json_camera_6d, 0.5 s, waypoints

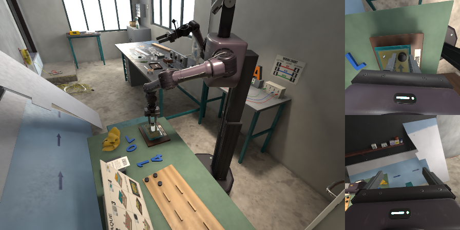R -101 -560 1320, -94 35 -2, -22 -54 81, 110. L -151 53 1337, -1 82 57, 96 -15 24, 33. Base. Camera 878, 2 -82 -57
{"right": {"position": [-0.101, -0.560, 1.320], "rotation": [-0.275, -0.766, -0.582, -0.217, -0.540, 0.813], "gripper": 0.110}, "left": {"position": [-0.151, 0.053, 1.337], "rotation": [-0.279, -0.547, 0.789, 0.960, -0.148, 0.237], "gripper": 0.033}, "base": [0.000, 0.000, 0.000]}

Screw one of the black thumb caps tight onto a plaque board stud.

{"right": {"position": [-0.101, -0.560, 1.320], "rotation": [-0.275, -0.765, -0.582, -0.217, -0.540, 0.813], "gripper": 0.110}, "left": {"position": [-0.151, 0.053, 1.337], "rotation": [-0.980, -0.128, 0.154, 0.199, -0.554, 0.808], "gripper": 0.034}, "base": [0.000, 0.000, 0.000]}
